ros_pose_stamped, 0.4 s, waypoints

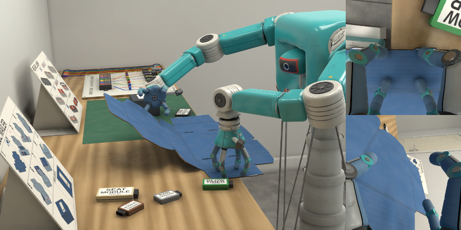R 588 -58 939, 13 99 -6, 76 -6 65, 96, tips 0 -55 123, 54 0 123, 0 54 123, -55 0 123. L 403 303 815, -1 0 -100, 63 78 0, 60, tips 0 37 123, 37 0 123, 0 -37 123, -36 0 122. Base. Camera 713 1724 1372, -10 -96 -26, -99 12 -4
right_pose: {position: {x: 0.5882, y: -0.0576, z: 0.9391}, orientation: {x: -0.348, y: -0.639, z: -0.640, w: 0.247}}
right_gripper: {position: 0.0956}
right_thumb: {thumb_x: 0.0000, thumb_y: -0.0545, thumb_z: 0.1228}
right_index: {index_x: 0.0545, index_y: 0.0000, index_z: 0.1234}
right_middle: {middle_x: 0.0000, middle_y: 0.0545, middle_z: 0.1234}
right_ring: {ring_x: -0.0555, ring_y: 0.0000, ring_z: 0.1230}
left_pose: {position: {x: 0.4034, y: 0.3026, z: 0.8146}, orientation: {x: -0.335, y: -0.942, z: 0.001, w: 0.004}}
left_gripper: {position: 0.0599}
left_thumb: {thumb_x: 0.0000, thumb_y: 0.0367, thumb_z: 0.1227}
left_index: {index_x: 0.0370, index_y: 0.0000, index_z: 0.1227}
left_middle: {middle_x: 0.0000, middle_y: -0.0366, middle_z: 0.1226}
left_ring: {ring_x: -0.0357, ring_y: 0.0000, ring_z: 0.1222}
base: {forward: 0.0000, left: 0.0000, turn_left: 0.000}

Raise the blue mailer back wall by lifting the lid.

right_pose: {position: {x: 0.5241, y: -0.0669, z: 0.9601}, orientation: {x: -0.152, y: -0.729, z: -0.649, w: 0.152}}
right_gripper: {position: 0.0961}
right_thumb: {thumb_x: 0.0000, thumb_y: -0.0547, thumb_z: 0.1231}
right_index: {index_x: 0.0548, index_y: 0.0000, index_z: 0.1235}
right_middle: {middle_x: 0.0000, middle_y: 0.0548, middle_z: 0.1235}
right_ring: {ring_x: -0.0543, ring_y: 0.0000, ring_z: 0.1233}
left_pose: {position: {x: 0.4024, y: 0.3031, z: 0.8045}, orientation: {x: -0.334, y: -0.943, z: 0.000, w: 0.008}}
left_gripper: {position: 0.0604}
left_thumb: {thumb_x: 0.0000, thumb_y: 0.0369, thumb_z: 0.1229}
left_index: {index_x: 0.0366, index_y: 0.0000, index_z: 0.1233}
left_middle: {middle_x: 0.0000, middle_y: -0.0369, middle_z: 0.1232}
left_ring: {ring_x: -0.0387, ring_y: 0.0000, ring_z: 0.1242}
base: {forward: 0.0001, left: 0.0000, turn_left: 0.000}
